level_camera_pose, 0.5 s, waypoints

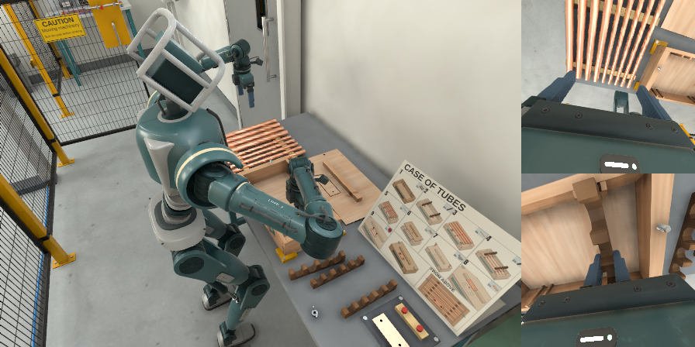R 70 853 758, 0 100 1, 42 0 -91, 20. L -114 642 1225, 0 100 3, 41 3 -91, 110. Base. Camera 941, -5 66 75, 100 8 0
R517713440500600501542500409020 L472661556500600503541503409110 B500500500

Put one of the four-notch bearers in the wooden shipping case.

R517717440500600501542500409010
